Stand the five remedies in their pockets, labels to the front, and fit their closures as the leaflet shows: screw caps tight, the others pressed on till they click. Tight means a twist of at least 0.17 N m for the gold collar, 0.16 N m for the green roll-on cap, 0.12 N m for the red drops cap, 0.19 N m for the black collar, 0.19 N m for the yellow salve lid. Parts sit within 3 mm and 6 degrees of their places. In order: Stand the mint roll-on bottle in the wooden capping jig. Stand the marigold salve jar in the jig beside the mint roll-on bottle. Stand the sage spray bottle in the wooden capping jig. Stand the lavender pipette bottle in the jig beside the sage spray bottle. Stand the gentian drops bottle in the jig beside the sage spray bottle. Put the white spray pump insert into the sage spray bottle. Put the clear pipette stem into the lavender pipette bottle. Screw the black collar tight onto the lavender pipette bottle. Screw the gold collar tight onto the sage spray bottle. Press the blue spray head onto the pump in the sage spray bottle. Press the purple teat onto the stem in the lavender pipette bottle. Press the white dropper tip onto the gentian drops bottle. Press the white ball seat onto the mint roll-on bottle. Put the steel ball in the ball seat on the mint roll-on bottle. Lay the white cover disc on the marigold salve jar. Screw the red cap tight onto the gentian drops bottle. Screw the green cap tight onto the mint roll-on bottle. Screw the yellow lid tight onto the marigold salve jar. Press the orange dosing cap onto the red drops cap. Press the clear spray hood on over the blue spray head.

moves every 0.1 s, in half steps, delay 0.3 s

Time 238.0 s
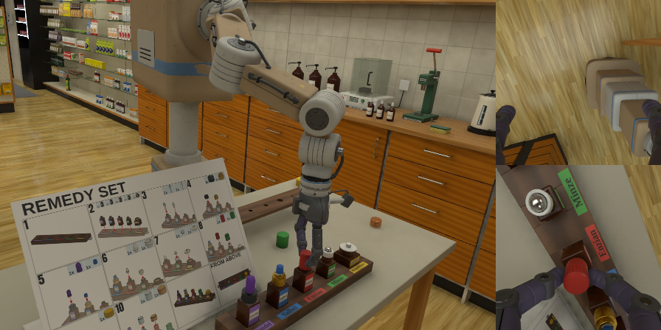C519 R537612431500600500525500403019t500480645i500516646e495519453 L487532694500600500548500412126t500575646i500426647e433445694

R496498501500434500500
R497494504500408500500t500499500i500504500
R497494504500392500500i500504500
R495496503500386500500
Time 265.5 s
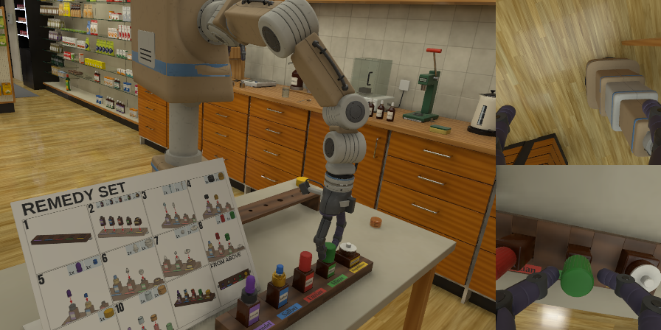C519 R551614446499600500533500594038t500472646i500527646e519500457 L487532694500600500548500412126t500575646i500426647e432445694

R496498499500388500500
R498498502500386500500
R498496502500388500500
R498496502498390498500
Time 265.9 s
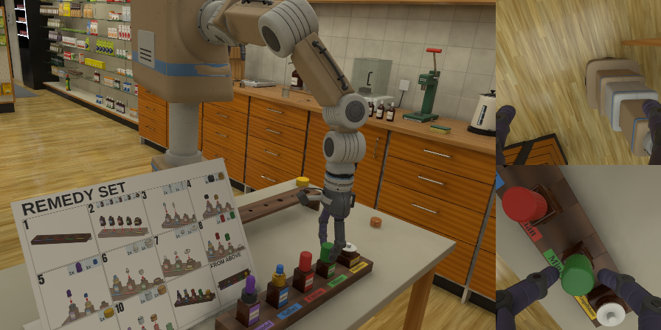C519 R552614446499600500463500593038t500472646i500527646e519500457 L487532694500600500548500412126t500575646i500426647e432445694

R498496502498390498500
R496496499500390500500
R496496499500394500500t500505500i500495500
R498498502500418500500
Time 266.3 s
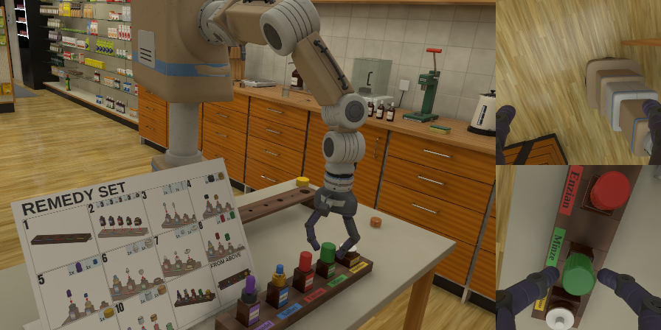C519 R552614446500600499406500534038t500472646i500527646e519499457 L487532694500600500548500412126t500575646i500426647e432445694

R498498502500446500500i500495500
R498496502500472500500t500505500i500495500
Rt500501500i500499500
Rt500510497i500485495
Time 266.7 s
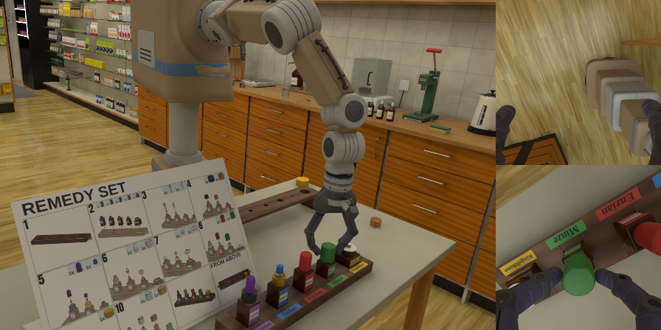C519 R552614446500600500404500473030t500477646i500523647e520498458 L487532694500600500548500412126t500575646i500426647e432445694

R496498499500504500500t500519492i500471487
R498498500500532500500t500526488i500462480
R498498502500564500500i500464481e495506497 Le502498498
R498498502498588500500t500526488i500463481
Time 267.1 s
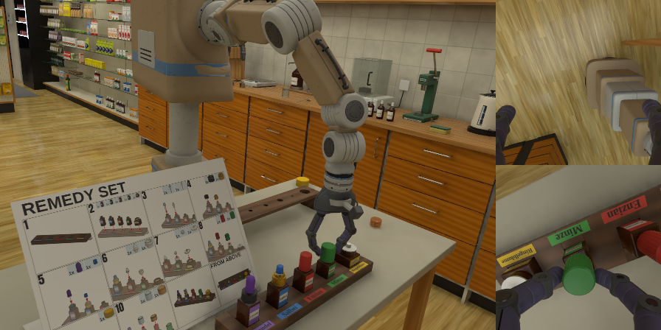C519 R552614446500600500405500470026t500479646i500521646e520498458 L487532694500600500548500412126t500575646i500426647e432445694

R498498502498604500500
R496498501500608500500
R496498501500610500500
R496498499500610500500
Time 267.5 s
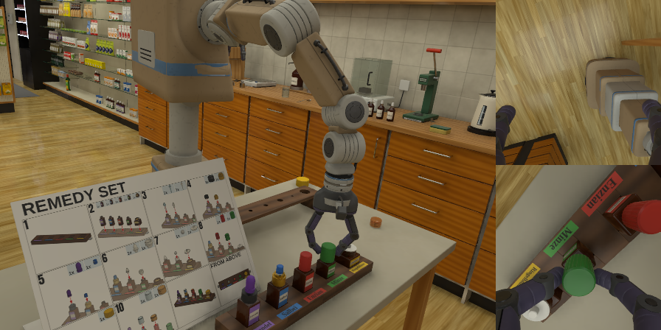C519 R552615446500600499405500530025t500479645i500521646e519499457 L487532694500600500548500412126t500575646i500426647e432445694

R496498501500610498500
R498498502500610498500
R498498502500608500500
R498498502502608500500
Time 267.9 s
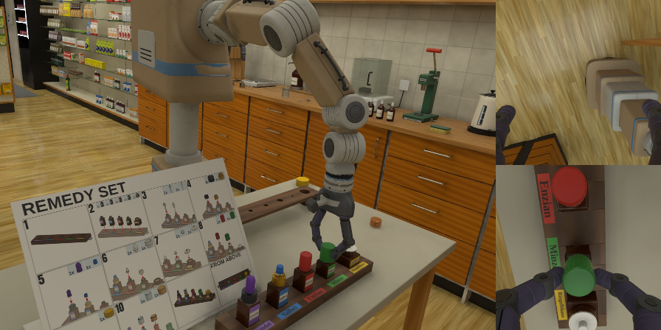C519 R552615446500600499458500591025t500479645i500521646e519499457 L487532694500600500548500412126t500575646i500426647e432445694

R498498502502610500500
R498498502500610500500e496508497 Le502498498
R498498502500610500500
R498498502500608500500
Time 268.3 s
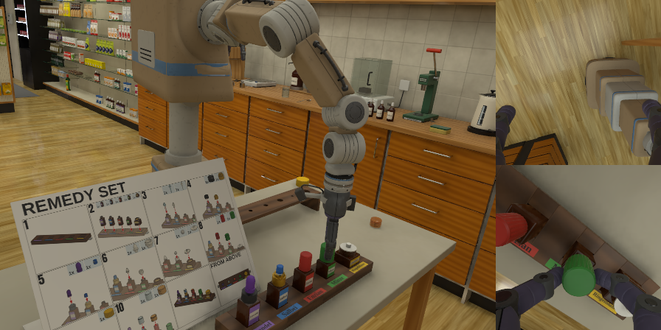C519 R552615446499600500538500593025t500479645i500521646e519500457 L487532694500600500548500412126t500575646i500426647e432445694

R496498501500610500500
R498498502500608500500
R498498502500604500500
R498498502500580498500
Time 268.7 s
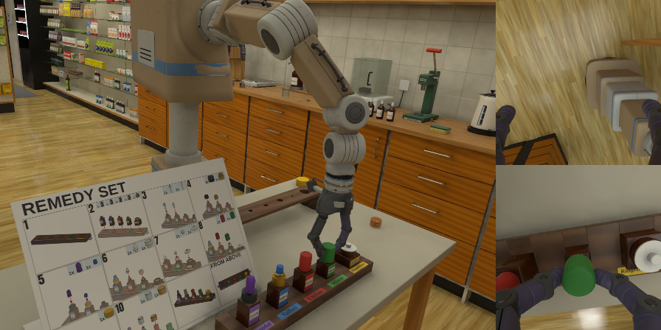C519 R552615446499600500594501534025t500479645i500521646e518501457 L487532694500600500548500412126t500575646i500426647e432445693

R498498502500556498500
R498496502500530500500
hold
hold
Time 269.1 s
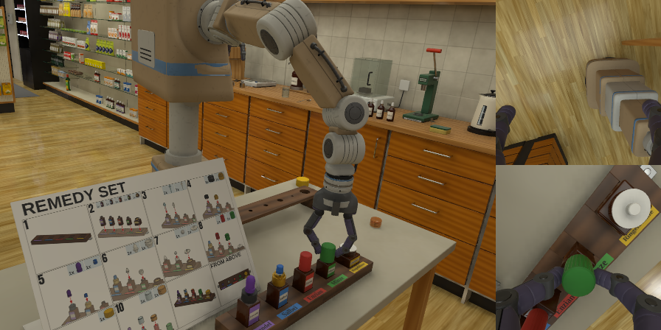C519 R552615446500600500597500474025t500479645i500521646e518501456 L487532694500600500548500412126t500575646i500426647e432445693

hold
R498498502500514500500
R498498502500524500500
hold
R498498502500506500500
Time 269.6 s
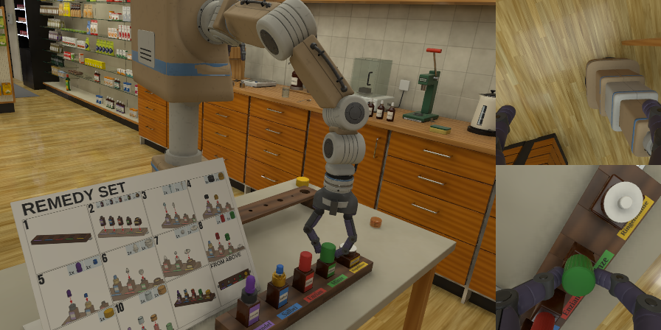C519 R552615446500600500595500467025t500479645i500521646e518501457 L487532694500600500548500412126t500575646i500426647e432445693

hold
hold
R498496502t500513495i500480492
R498494502t500501500i500499500
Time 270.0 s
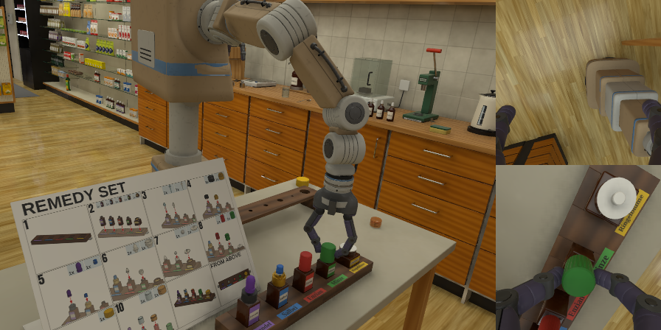C519 R552615446499600500592501462025t500479645i500521646e518501457 L487532694500600500548500412126t500575646i500426647e432445693

R496492499t500498500i500502500
R496490499t500496500i500504500
R498478502t500493500i500506500
R497466504t500498500i500502500e478496489
R498458512500496500500t500488500i500512500
R498454528500488500500t500488500i500512500
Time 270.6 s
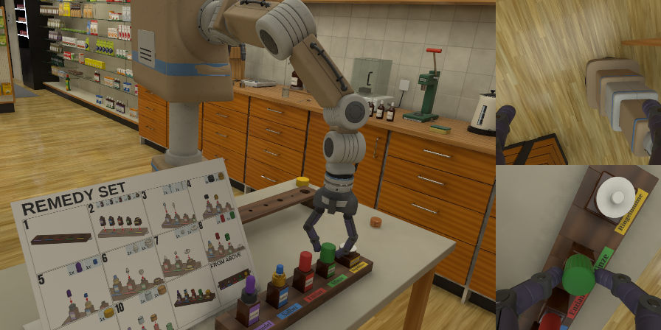C519 R552613446500600500592501461034t500474646i500525646e516500456 L487532694500600500548500412126t500575646i500426647e432445693

R501466553500468500500
R506480581500446500500
R506492599500432500500
R508496610500426500500
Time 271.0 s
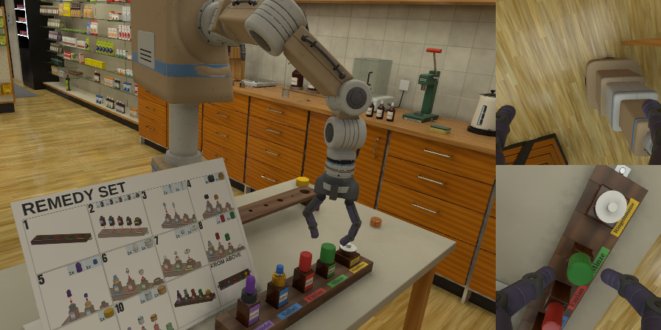C519 R552605450500600500595500468056t500463646i500535646e511498454 L487532694500600500548500412126t500575646i500426647e432445693

R509496618502422502500
R507498616502422502500
R507498606500422500500
R506498593500422500500
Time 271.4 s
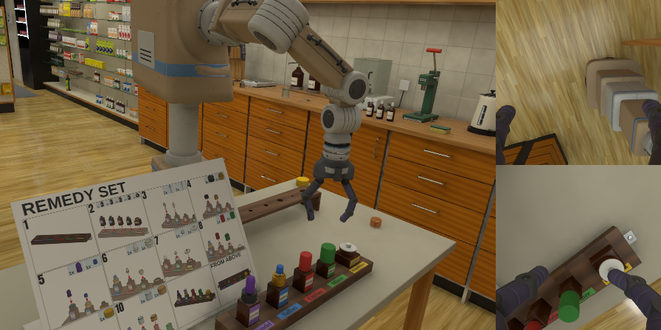C519 R554604472500600500598500519061t500461646i500538646e517499456 L487532694500600500548500412126t500575646i500426647e432445693

R503500578502422500500
R502504560502428500500e541514529
R500508539500444500500e532508523
R500508522500462500500e523506517
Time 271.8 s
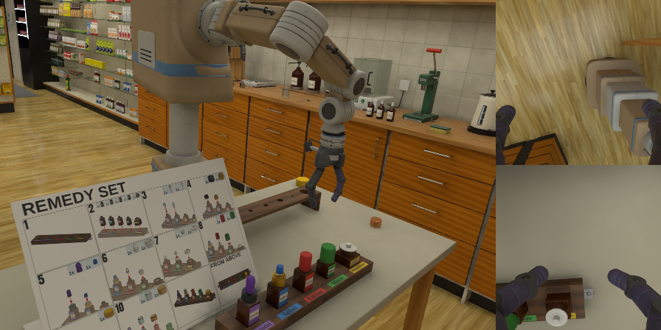C519 R556604494500600500570500572061t500461646i500538646e528504462 L487532694500600500548500412126t500575646i500426647e432445693

R498506512500480500500
hold
hold
hold
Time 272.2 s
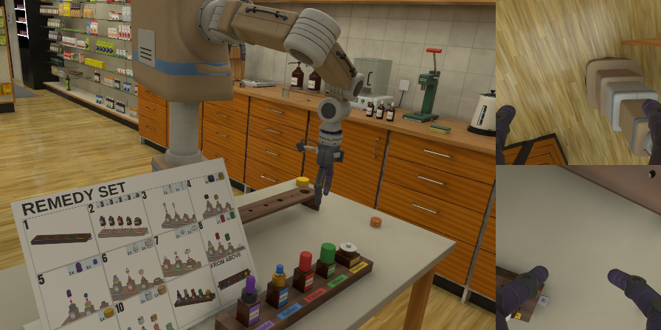C519 R557606502499600500539501592061t500461646i500538646e533505466 L487532694500600500548500412126t500575646i500426647e432445694

hold
hold
B506496500
B517491500
B525486499
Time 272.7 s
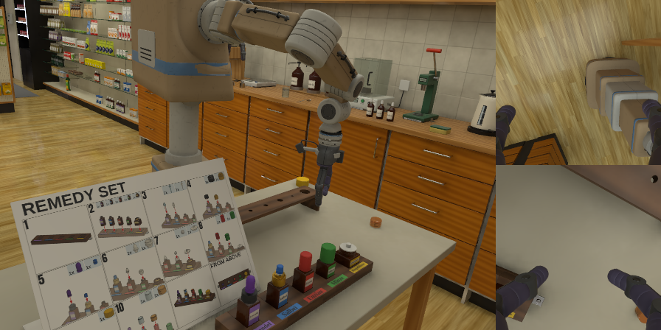C519 R557607502499600500538500593061t500461646i500538646e533505466 L487532694500600500548500412126t500575646i500426647e432445694

B528484499
B525486500
B517490500
R488492500
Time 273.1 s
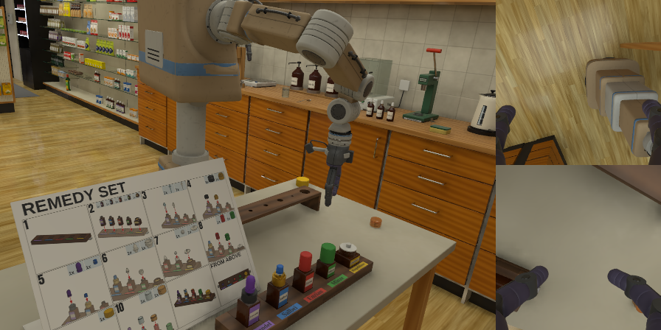C519 R567607502499600500538501592061t500461646i500538646e543505466 L498532694500600500548500412126t500575646i500426647e444445693

hold
hold
hold
hold
